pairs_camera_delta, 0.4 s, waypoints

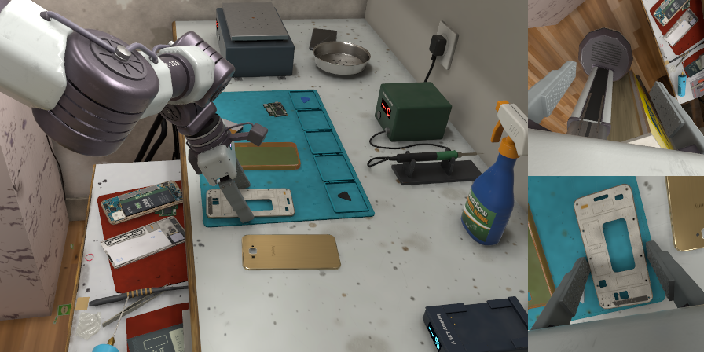R -34 41 936, 38 72 59, 9 60 -79, 78. L -467 -299 744, -5 80 60, 81 38 -44, 104. Camera 676, 5 -80 -60

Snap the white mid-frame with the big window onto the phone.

R: position x=-1 y=+0 z=+2 rotation rx=+0.1 ry=+0.0 rz=+0.1 grip=-6 | L: position x=+0 y=-1 z=+1 rotation rx=+0.0 ry=+0.0 rz=-0.1
